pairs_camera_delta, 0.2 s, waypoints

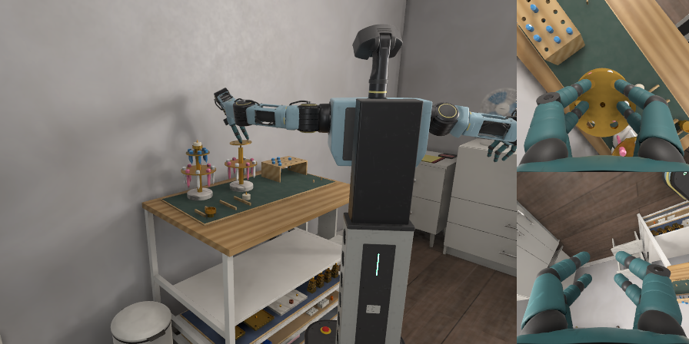R 1072 -71 1631, -14 77 62, -93 11 -35, 34, tips 18 -25 131, 19 25 131, -19 25 131, -19 -25 131. L -74 -169 1785, 43 86 27, 7 27 -96, 30, tips 19 23 131, 19 -23 131, -19 -29 132, -19 29 132. Base. Camera 606, 0 -96 -28

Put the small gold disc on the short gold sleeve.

R: position x=+1 y=+1 z=+0 rotation rx=+0.3 ry=+0.0 rz=+0.3 grip=-1 thumb thumb_x=+0 thumb_y=+0 thumb_z=+0 index index_x=+0 index_y=+0 index_z=+0 middle middle_x=+0 middle_y=+0 middle_z=+0 ring ring_x=+0 ring_y=+0 ring_z=+0 | L: position x=+0 y=+2 z=+0 rotation rx=+0.2 ry=-0.1 rz=+0.5 grip=+1 thumb thumb_x=+0 thumb_y=+0 thumb_z=+0 index index_x=+0 index_y=+0 index_z=+0 middle middle_x=+0 middle_y=+37 middle_z=-16 ring ring_x=+0 ring_y=-37 ring_z=-16 | base forward=+0 left=+0 turn_left=-0.1
